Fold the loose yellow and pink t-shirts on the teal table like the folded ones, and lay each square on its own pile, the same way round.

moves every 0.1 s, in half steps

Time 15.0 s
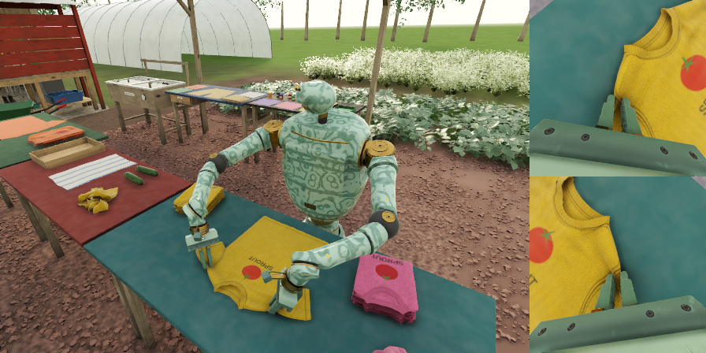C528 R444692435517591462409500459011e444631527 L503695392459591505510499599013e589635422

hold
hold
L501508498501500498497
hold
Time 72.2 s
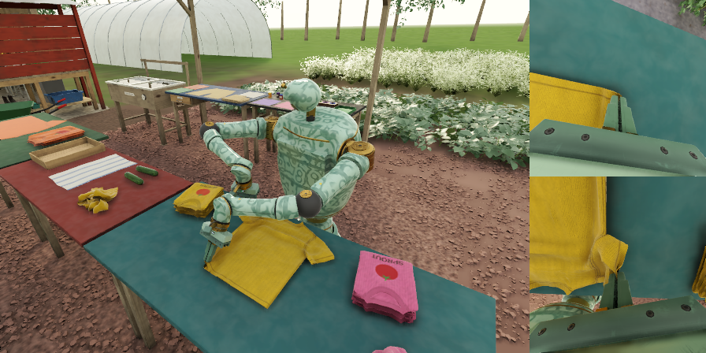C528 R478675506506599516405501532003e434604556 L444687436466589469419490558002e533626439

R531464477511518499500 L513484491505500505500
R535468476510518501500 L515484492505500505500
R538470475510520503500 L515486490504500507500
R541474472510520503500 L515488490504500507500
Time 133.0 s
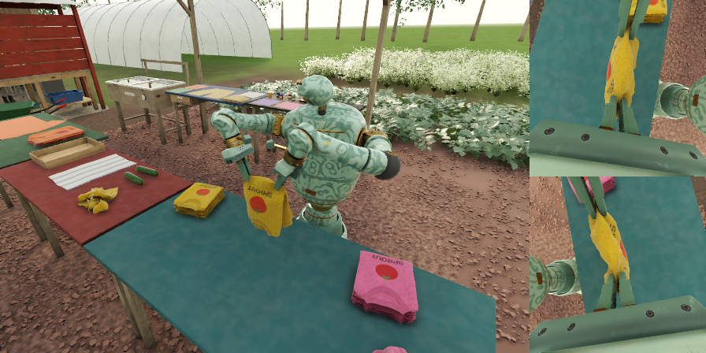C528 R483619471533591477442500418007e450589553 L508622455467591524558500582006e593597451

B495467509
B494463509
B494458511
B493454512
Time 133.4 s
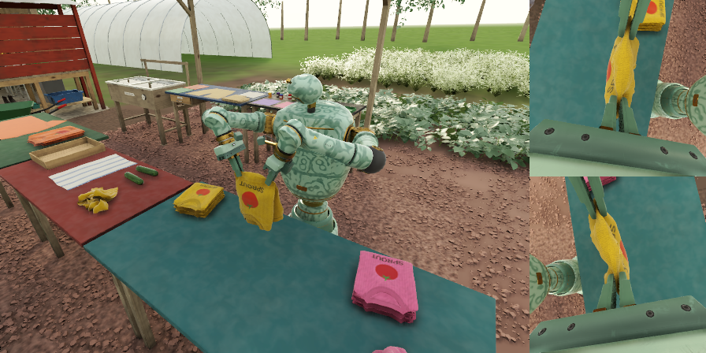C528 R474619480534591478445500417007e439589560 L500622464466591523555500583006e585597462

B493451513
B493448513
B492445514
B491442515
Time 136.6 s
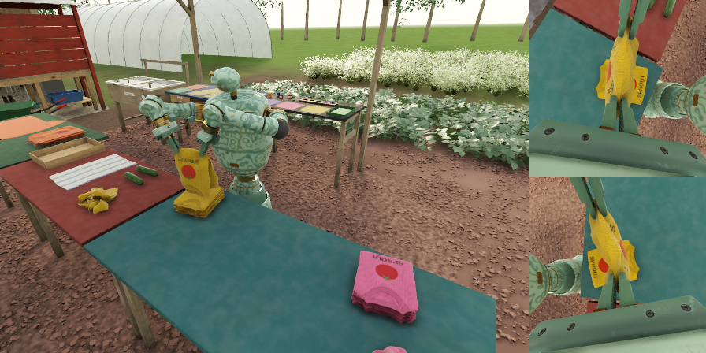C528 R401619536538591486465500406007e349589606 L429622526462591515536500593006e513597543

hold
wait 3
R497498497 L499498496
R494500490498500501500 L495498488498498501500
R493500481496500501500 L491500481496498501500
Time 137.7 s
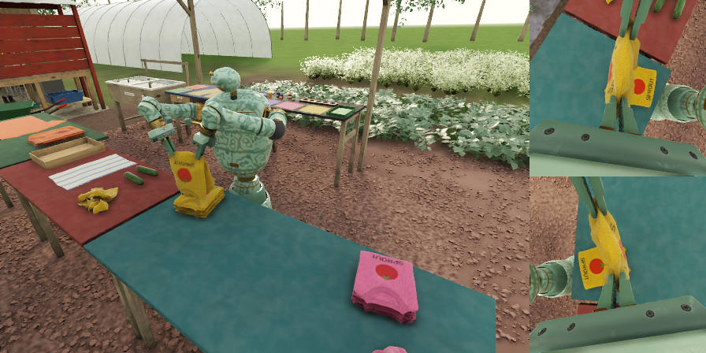C528 R397620528537591482465495407007e352590603 L426623518460591510534505594006e509598543

R483506464493500502500 L483506464491496502500
R482508466491500504500 L485508465493496504500
R484512467491502504500 L485510465493496504500
R486514467491502504500 L484512467491496504500
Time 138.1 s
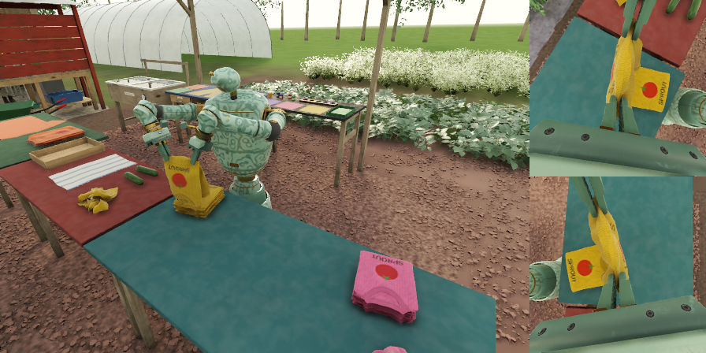C528 R394622520535591476464490407007e356593600 L423625510458591504532510594006e504599543

R484516469491500504500 L484514469491496504500
R485520473491500504500 L488520470491496504500
R490526477491502504500 L488524474491496504500
R493530486491502502500 L492530483491496504500
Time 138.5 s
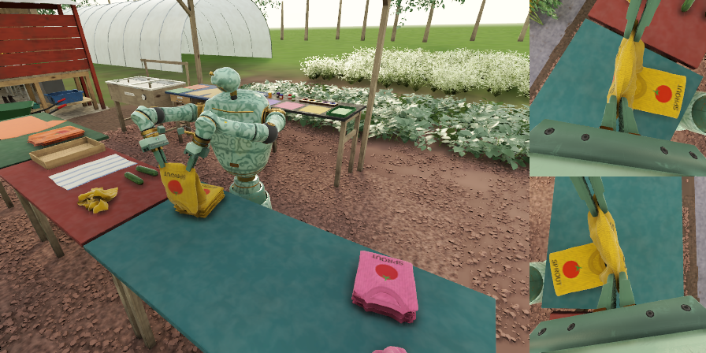C528 R391627514532590471464483408007e357596598 L419630504456590498529517594006e501602543

R497534495491500502500 L498532493491496504500
R501534504493500502500 L503532505493498502500
R505532514e477512515 L505534514
R505532518496502501500 L507534519498500501500
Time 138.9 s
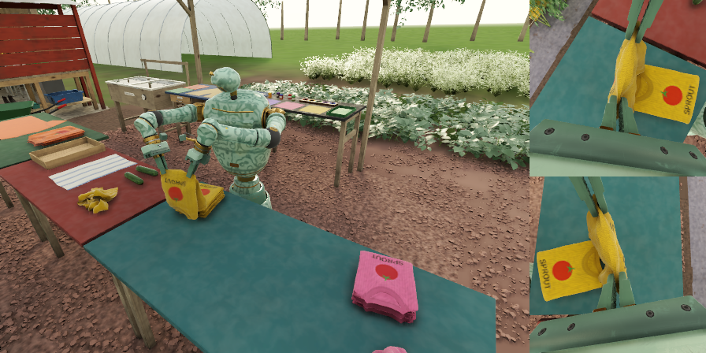C528 R391635514531589467464479409007e353600601 L419637504455589493528521594006e505608542

R507530521 L507530521496498501500
R508530523496500501500 L508528523496498501500
R508528525496500501500 L510528525497500503500
R509524529495500503500 L509526527497500503500
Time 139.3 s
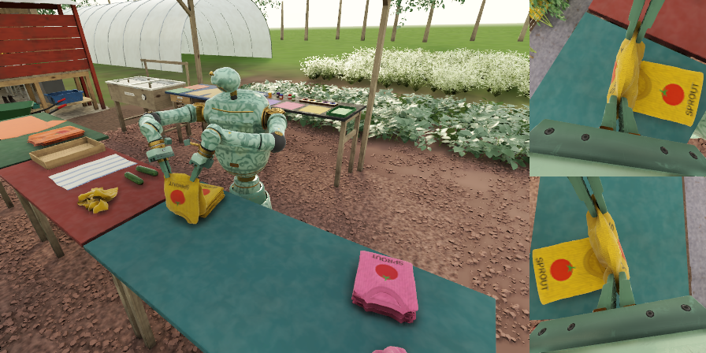C528 R392642518530588463463475410007e347604605 L421644509454588490527525593006e511613542

R511520530495500503500 L511520528495498503500
R511518530496502501500 L512520530494498500500
R510518532494502500500 L511520530494498500500
R510520532493500502500 L511520530495498503500
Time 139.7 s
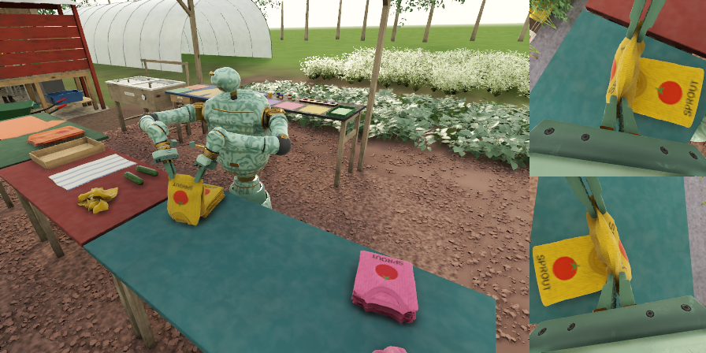C528 R394646525529587459463471412007e342606610 L423649515453587485525529592006e517616542

R511522530493500502500 L511522530495500503500
R511522528493502502500 L511522528493500502500
R509522527495502503500 L509524527493498502500
R511522528495500503500 L509524527493498502500
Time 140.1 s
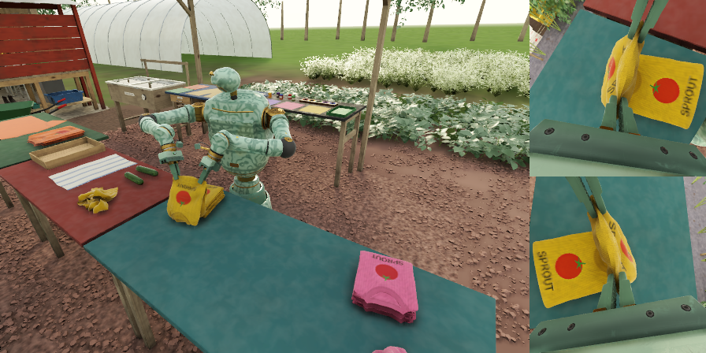C528 R396651531527585455462466414007e339609614 L425654521451585481524534591006e522620543

R509522527493500502500 L509524527495498503500
R510522525494500500500 L510522523496498501500
R507518521494502500500 L509518521494500500500
R506514516496502501500 L506514516496500501500
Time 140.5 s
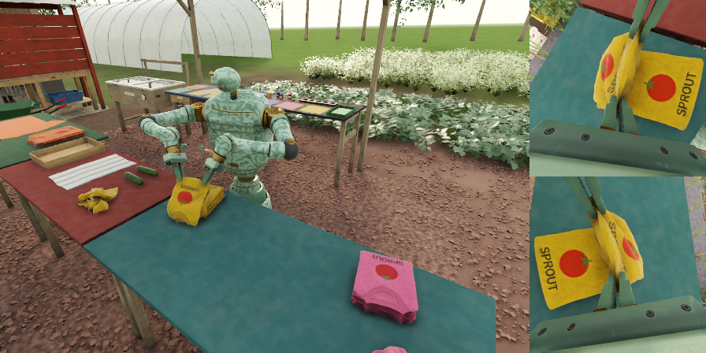C528 R398656536525583451462462416007e336612617 L427659526450584477523538590006e526623544

R503510511498500501500 L503510511498498501500
R502504507
hold
hold
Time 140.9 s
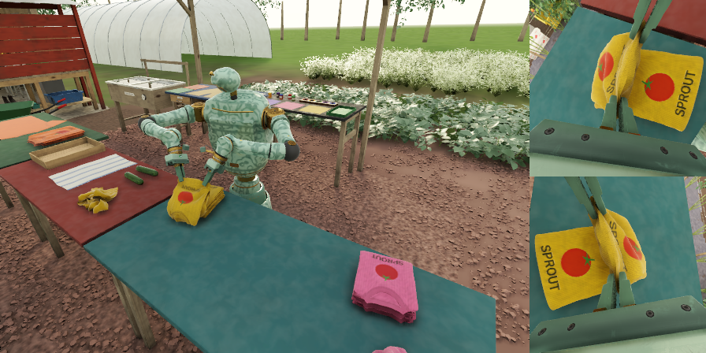C528 R399658537525583450462461416007e335612618 L427660527450583476522539589006e526625545

hold
hold
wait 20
R501502504498500501500 L503502505498500501500
R502504507 L504506507
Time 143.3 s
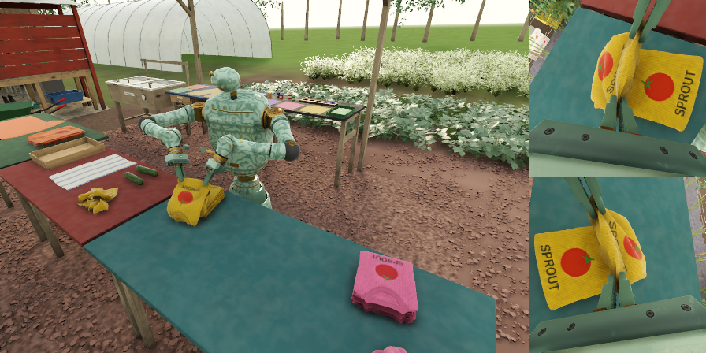C528 R399658538524583449462460416007e335613618 L428661528449583475522540589006e527625545

R503508511496502501500 L505510512496500501500
R505512514496502501500 L505512514496498501500
R505516518496502501500e496504507 L505516518496498501500
R507518521495500503500 L507518519495500503500
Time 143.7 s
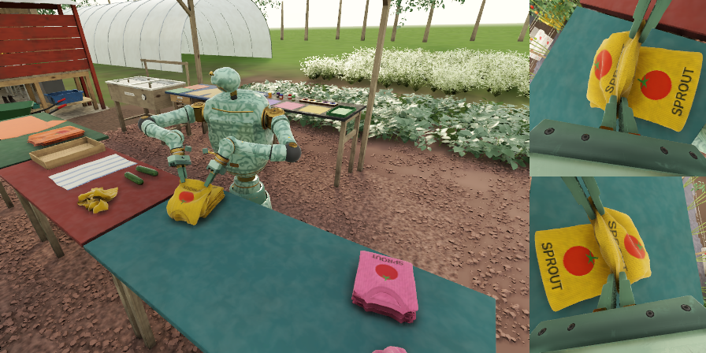C528 R400661541523581447462457418007e334614619 L428664531449581472521543588006e528627546

R506518522493500502500 L509518521495500503500
R506518522493502502500 L509518521495498503500
R507516521495502503500 L506518522493498502500
R509516521495502503500 L508518523494498500500
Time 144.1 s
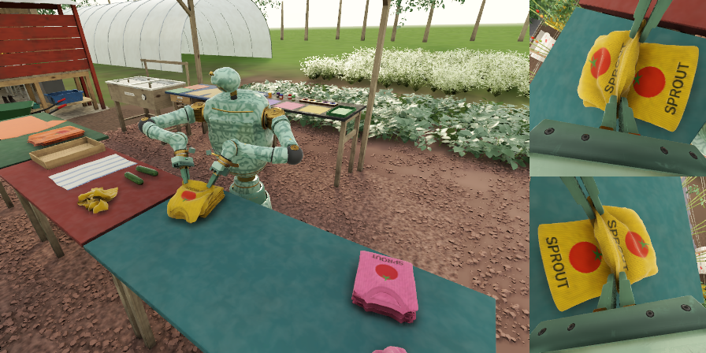C528 R401665545521579443462453420007e333617621 L430668536448579468519547586006e531631547

R508516523493502502500 L509518521494498500500
R506516522 L509518521495498503500
R506516522496500501500 L509518521495500503500
R508516523493500502500 L509516521493500502500
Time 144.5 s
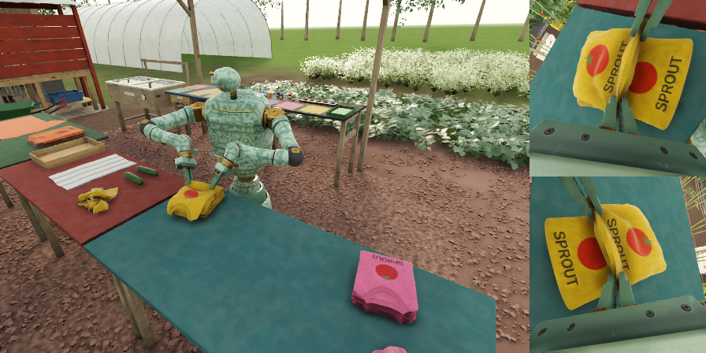C528 R403669550520577440462450423007e332620624 L432672540447577465518551584006e532634549

R508516523493502502500 L508516523493498502500
R508516523493502502500 L508516523496498501500
R508514525 L508516525496498501500
R508514525496500501500 L510514525496498501500
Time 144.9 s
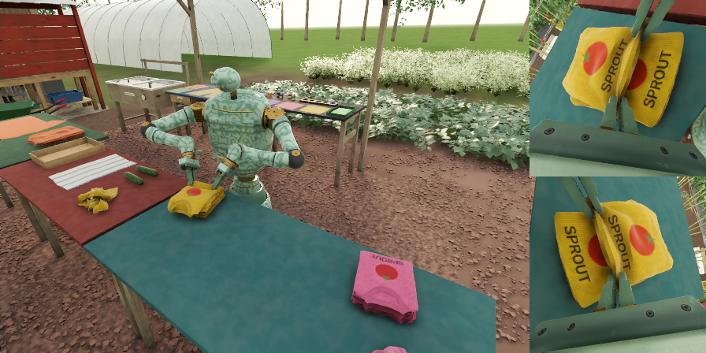C528 R404673555518575436462446425007e332624626 L434675545446575461516554582006e534638551

R510512525496502501500 L510512525496498501500e505510505
R509510527496502501500 L509514527498500501500
R510508525496500501500 L510514525498500501500
R508508523498500501500 L510512523
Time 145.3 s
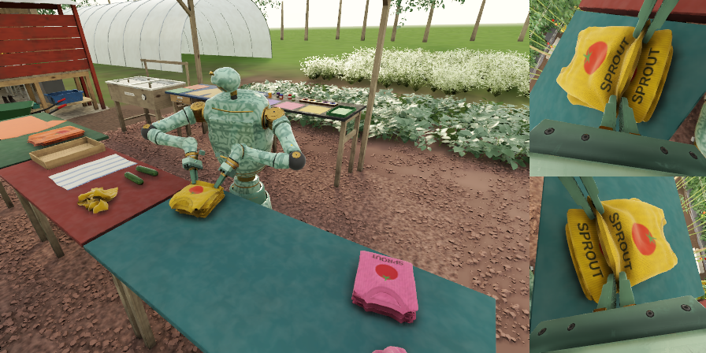C528 R406675560517573434461443428007e332628628 L435676550445572458515558580007e535641552

R506506516 L507512521
R505504512 L506514516502500499500
R502504509500500500500
hold
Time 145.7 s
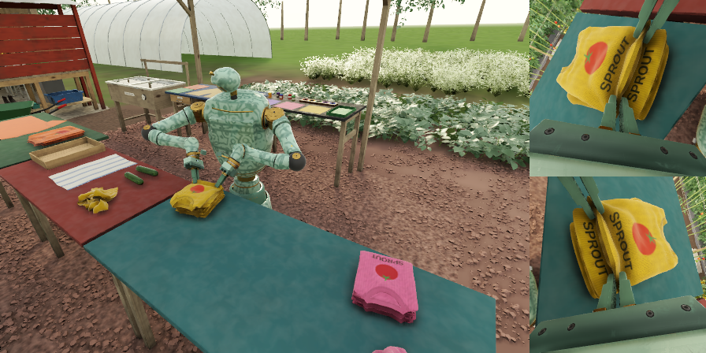C528 R407675562517572432462442428007e332629628 L436677551444571457514560579007e535642553

hold
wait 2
R501498502504500499500 L504506509510500494500
R501492504506500500503 L503500511512500493510
R501492502506498500500 L502498509512500495503
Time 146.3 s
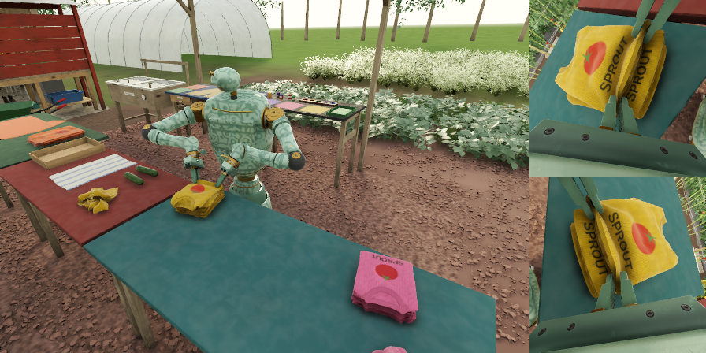C528 R407675562517573434461443427011e332628628 L436676552446573459515557581015e534641552

R501490498506498500509 L501496502509500496505
R501490498 L501494498
R501492498504500499508 L499492498505500497510
R500494500505500497500 L498492499505502497500
